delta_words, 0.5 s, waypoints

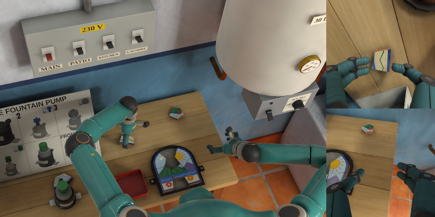R 354 1735 984, -33 74 59, 85 -3 52, 74, tips 0 -46 145, 12 45 146, -12 45 147. L -12 1781 1016, 1 100 0, -12 0 -99, 44, tips 0 31 129, 12 -30 131, -12 -30 130. Base. Camera 1811, 6 84 55, 100 -7 0

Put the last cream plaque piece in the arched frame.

R right 0 open 1t500500500i500500500m500500500 L left 1 down 19 near 2 cw 1 open 1t500500500i500500499m500500500 B500500500
